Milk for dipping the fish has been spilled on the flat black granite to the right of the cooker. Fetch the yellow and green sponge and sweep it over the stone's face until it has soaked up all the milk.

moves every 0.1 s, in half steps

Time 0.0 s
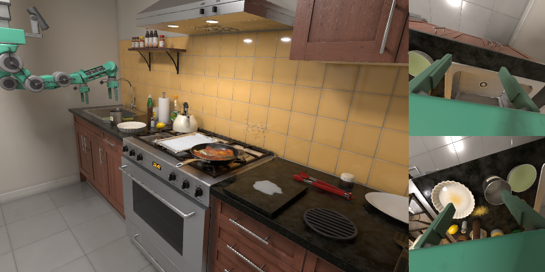C517 R320579740500600500431500572104e258537671 L231600803500600500431500573104e165558739

hold
B501499497
B503497488
B506494475
B510490461
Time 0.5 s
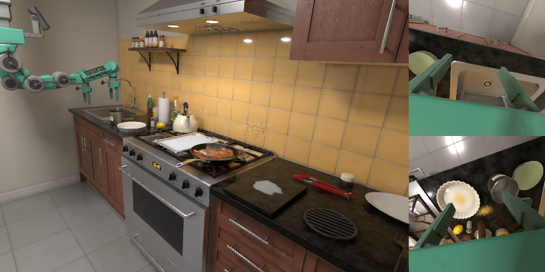C517 R325579733500600500435500576104e260537669 L240600800500600500435500576104e169558739

B513487450
B515484440
B517482432
B519480425
B520479421
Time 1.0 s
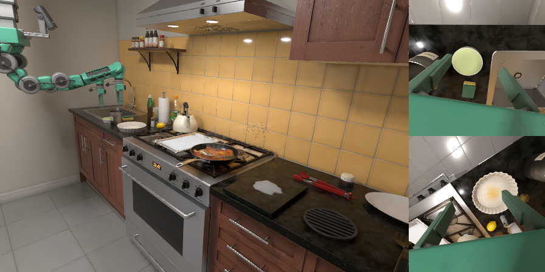C517 R350579694500600500454500589104e270537648 L282600780500600500454500589104e197557737

B520478419
B519478419
B519479421
B518480426
B517482432
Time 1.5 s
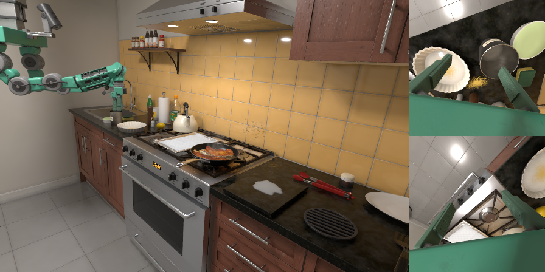C517 R365579642500600500480500598104e276537619 L324600743500600500480500598104e231557725

B515484440
B512488451
B509491462
B506494475
B503497488
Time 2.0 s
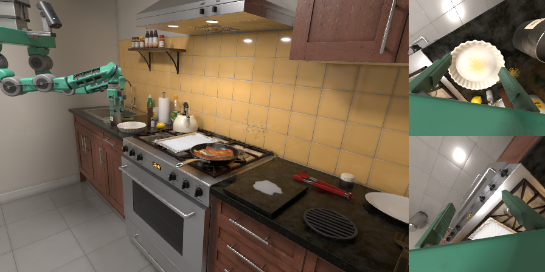C517 R368579614500600500495500600104e276537602 L341600720500600500495500600104e248557714

hold
hold
hold
hold
hold
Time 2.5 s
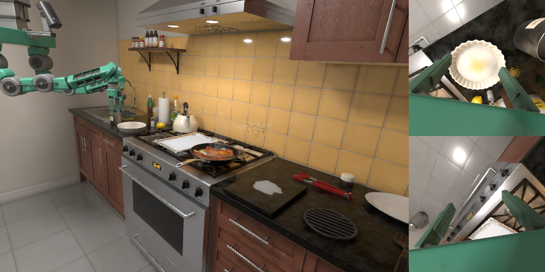C517 R367579614500600500495500600104e276537602 L341600720500600500495500600104e249558714

hold
L491496538500494500500
L482490579500486500500
L475488607500482500500
L474488609500480500500
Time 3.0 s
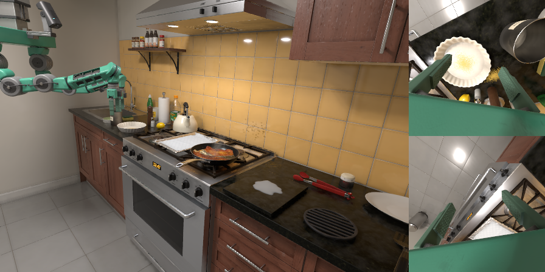C517 R367579614500600500495500600104e276537602 L337599735500600500486500599104e247558718

L474488609500480500500
L474486609500480500500
L474488612500480500500
Re500502500 L474492609502482501500e499484537
L474498612502482501500e499488540
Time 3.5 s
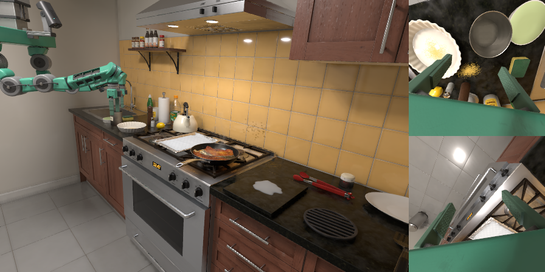C517 R367579614500600500495500600104e276537602 L330596763500600500469500595104e246556728

L474506609500480500500e501492541
L475520607500480500500e499498540
L474528606502480501500
L476542600502482501500
L477552598501482498500
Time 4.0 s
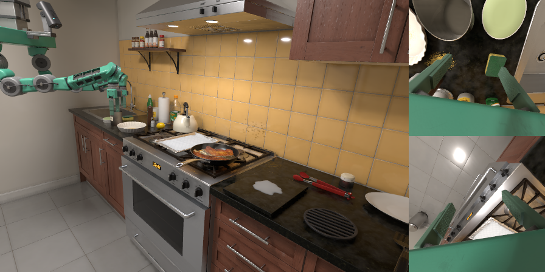C517 R368579614500600500495500600104e276537602 L324603790499600500453500588104e246555738

L478560591501482498500
L480558585501484498500
L485550569
L488540554503496500500
L494524531
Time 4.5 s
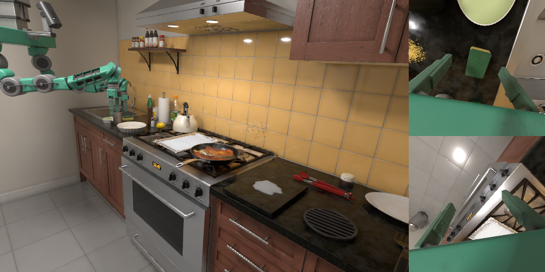C517 R367579614500600500495500600104e276537602 L319615808500600500445500584104e247557747

L499510512500500500500
hold
hold
hold
hold
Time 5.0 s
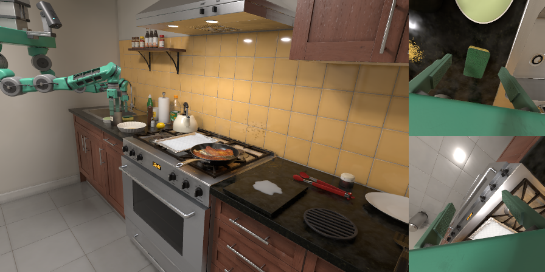C517 R367579614500600500495500600104e276537602 L319616809500600500445500584104e247557748

L514518511500500500483
L527540521
L528560522
L522566517501500498500
L510564510
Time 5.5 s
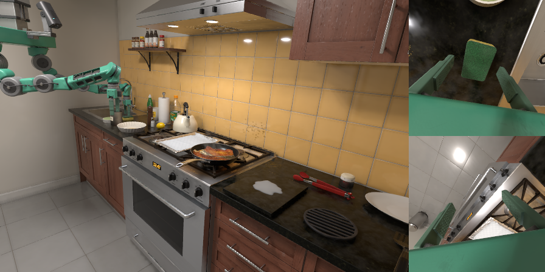C517 R368579614500600500495500600104e276537602 L324628813500600500445500584091e252554752

L505552504
L502542501
L500536500
L500520500
L500508500
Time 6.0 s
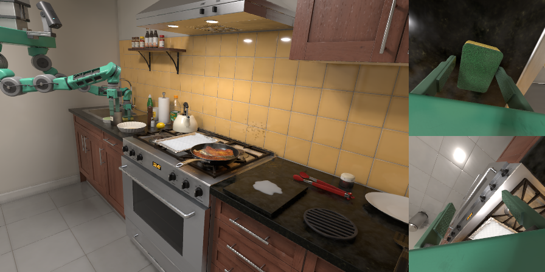C517 R367579614500600500495500600104e276537602 L325636813500600500445500584087e253555753

hold
hold
L500500500500500500463
hold
hold
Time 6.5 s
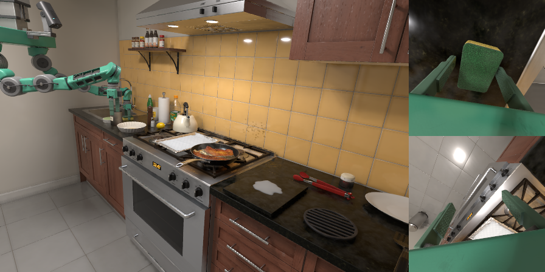C517 R368579614500600500495500600104e276537602 L325636813500600500445500584086e253555753

hold
hold
hold
hold
hold
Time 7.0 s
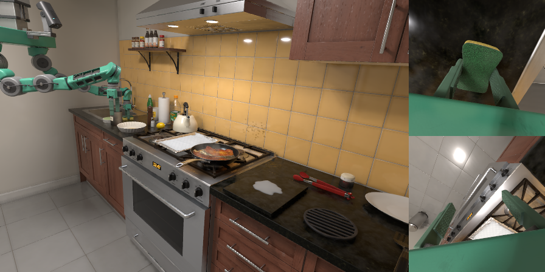C517 R367579614500600500495500600104e276537602 L325636813500600500445500584053e253555753

hold
hold
L500484500
L500454500
L500420500500504500500
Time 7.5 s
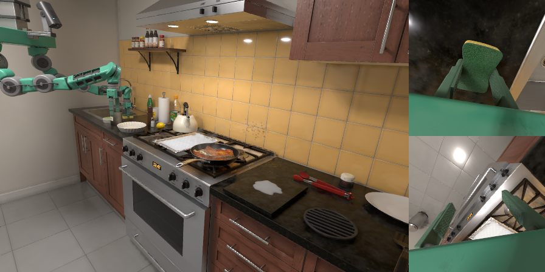C517 R367579614500600500495500600104e276537602 L325630813500600500445500584052e253555753

L500396497502510501500
L496390482500514500500
L495392458500516500500
L490408434499516502500
L488422415499516502500
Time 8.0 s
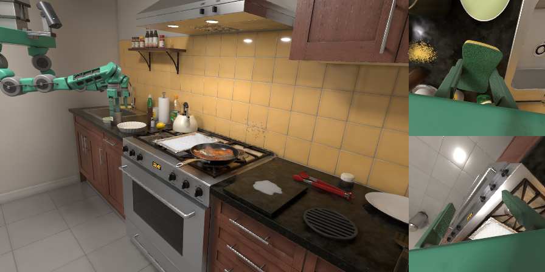C517 R368579614500600500495500600104e276537602 L323605804501600501456500590052e249554747

L484434407499516502500
L485442402499516502500
L486450411499516502500
L489460426499512502500
L491474450499508502500
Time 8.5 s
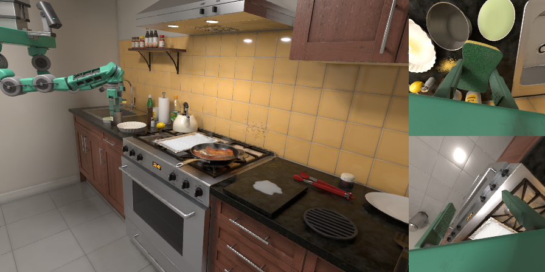C517 R367579614500600500495500600104e276537602 L320592782501600501467499595052e243556736

L497488475
hold
hold
hold
hold
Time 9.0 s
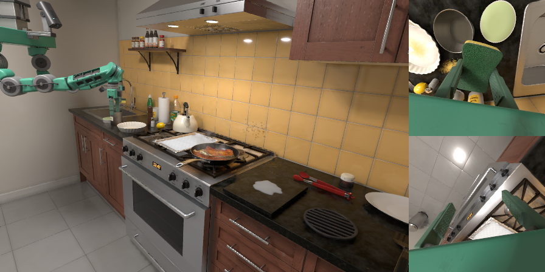C517 R367579614500600500495500600104e276537602 L320591781500600500468500595052e242555734

B501499500
B503496500
B506493500
B509489500
B512486500
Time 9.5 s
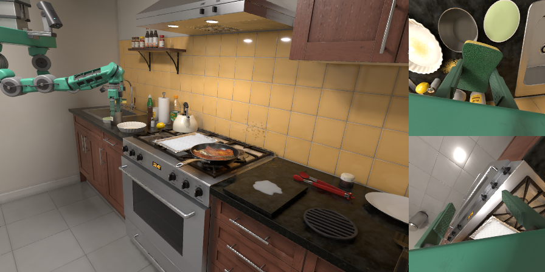C517 R370579611500600500495500600104e278537600 L323591778500600500468500595052e244555732

B514483500
B516481500
B519478500
B521475500
L501500498 B523472500
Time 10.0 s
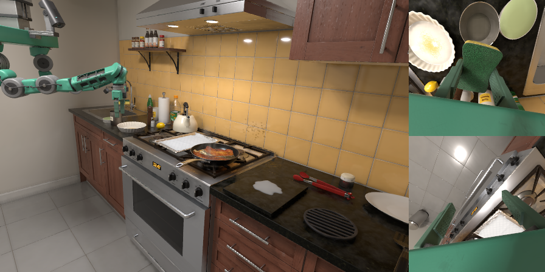C517 R380579600500600500495500600104e288537590 L333591767500600500468500595052e254555722

B526469500
B528467500
B530465501
B533462501
B534460500
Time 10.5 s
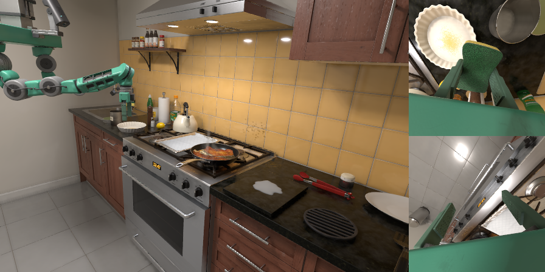C517 R397579583500600500494500600104e304537573 L349591750500600500468500595052e269555705

B536457500
B538454500
B540453500
B541451500
B543449500
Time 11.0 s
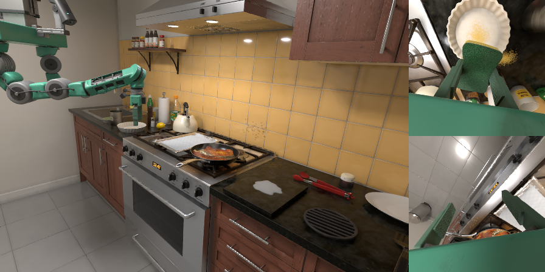C517 R418579561500600500494500600104e325537551 L370591727500600500468500595052e290555683

B545447500
B546446500
B547445500
B548443500
B549442500
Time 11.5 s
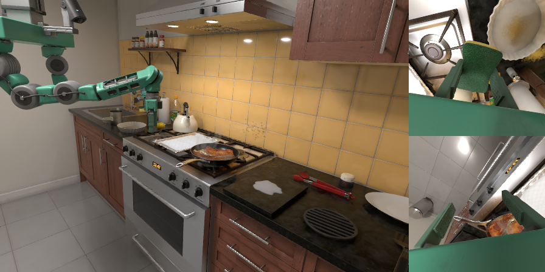C517 R444579533500600500494500600104e350537524 L396591700500600500468500595052e316555656

B549442501
B550440501
B551439500
B552439500
B552439500
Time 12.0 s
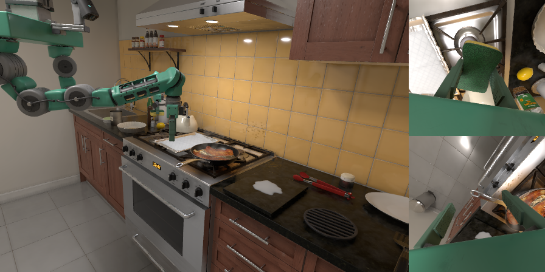C517 R472579504500600500494500600104e378537495 L424591670500600500468500595052e343555627

B552439500
B552438500
B552438500
B552439500
B552439500
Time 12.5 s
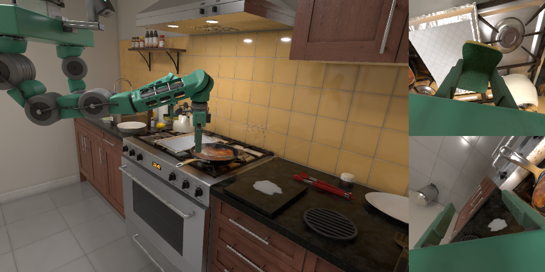C517 R500579474500600500494500600104e406537465 L452591641500600500468500595052e372555597

B551440501
B550441500
B549442500
B549442500
B548443500
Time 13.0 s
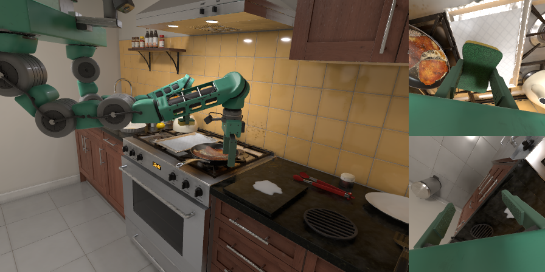C517 R528579445500600500494500600104e434537436 L480591612500600500468500595052e399555568

B546445500
B545446500
B544448501
B543449501
B541452500
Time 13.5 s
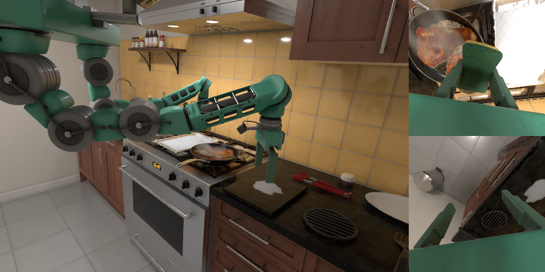C517 R553579420500600500494500600104e459537410 L504591586500600500468500595052e424555541

B539454500
B538456500
B535458500
B534460500
B532462500
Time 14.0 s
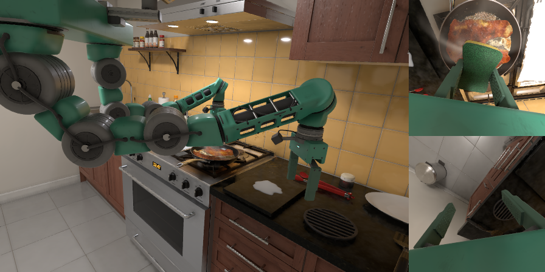C517 R572579399500600500494500600104e479537388 L524591565500600500468500595052e444555520

B529465500
B527468500
B525470500
B523473500
B520476500
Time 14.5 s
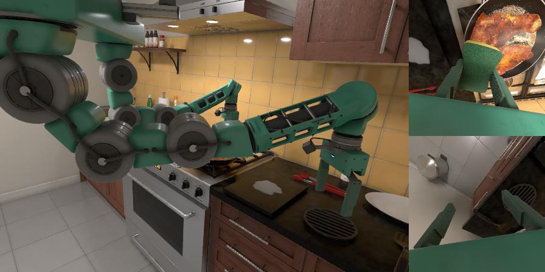C517 R587579384500600500494500600104e494537373 L538591550500600500468500595052e459555505

B518479500
B515482500
B513485500
B510488500
B508491500
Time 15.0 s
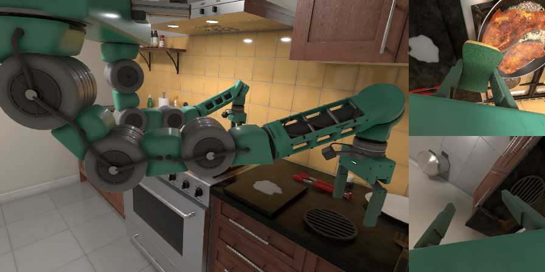C517 R594579376500600500494500600104e502537364 L545591542500600500468500595052e467555496

B505494500
hold
hold
hold
hold
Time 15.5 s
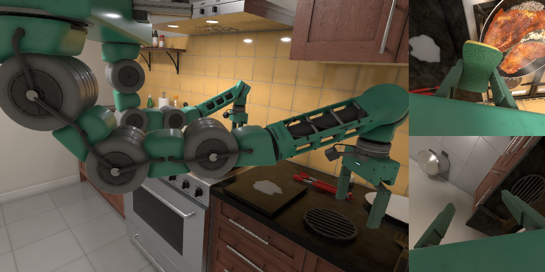C517 R595579375500600500494500600104e504537363 L546591542500600500468500595052e469555495

hold
L509520485
L520540467
L531560450
L536566444
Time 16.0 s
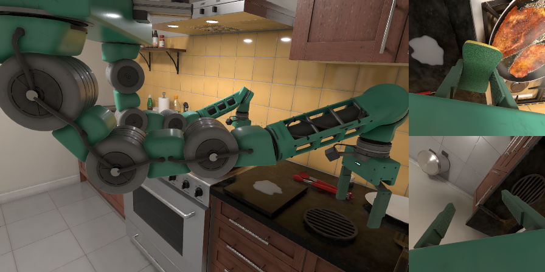C517 R595579375500600500494500600104e504537363 L551599535500600500468500595052e469559493

L540574438
L540578435
L540580438
L538580441
L529574452
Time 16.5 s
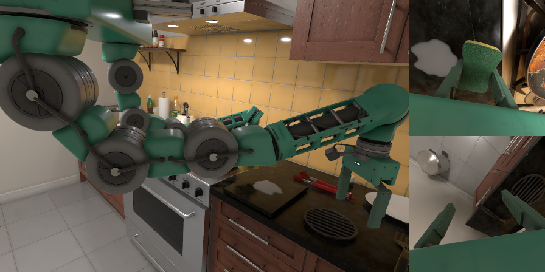C517 R595579375500600500494500600104e504537363 L561619519500600501468499595052e472567487

L520568465
L511558479
L507548485
L509534479
L511522466
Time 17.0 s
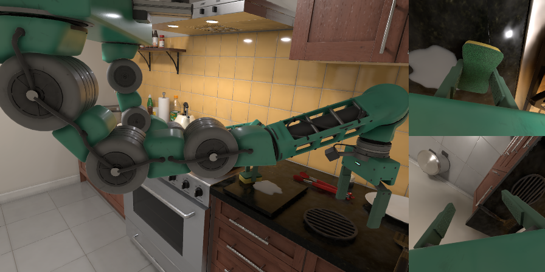C517 R595579375500600500494500600104e504537363 L564632513500600501468499595052e473571485

L516508449
L519506436
L521504427
L522504426
L521504423
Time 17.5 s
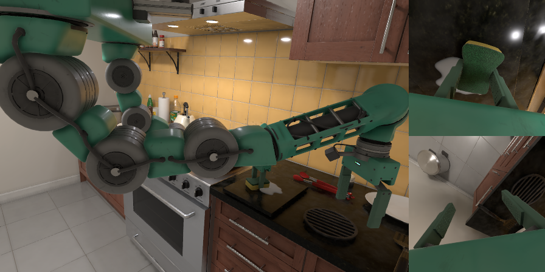C517 R595579375500600500494500600104e504537363 L569632497501600501468499595052e475571480

L521504423e517488478
L521504423
L525504426
L534504436
L545504449
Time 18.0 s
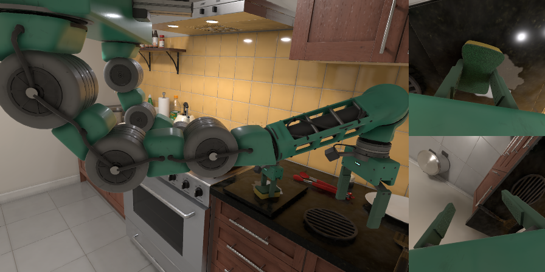C517 R595579375500600500494500600104e503537363 L577632480500600501468499595052e481567475

L559502480
L568502507
L567502531
L555502543
L523502558
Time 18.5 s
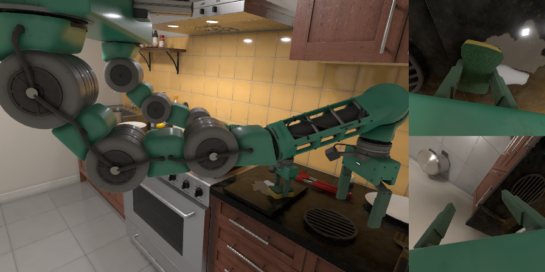C517 R595579375500600500494500600104e503537363 L592632484500600500468500595052e498553476

L496502570
L477504576500500500500
L474504573
L474504573
L473504575
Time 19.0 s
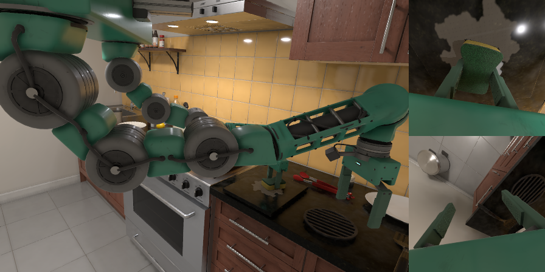C517 R595579375500600500494500600104e503537363 L587632502500600500468500595052e495554484

L473502575
L474502573
L476500564
L480496553
L486484537
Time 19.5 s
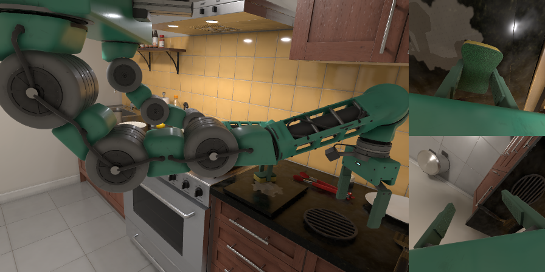C517 R595579375500600500494500600104e503537363 L581632518500600500468500595052e492556490

L492468524
L491448518
L484438518
L467430523
L451428528
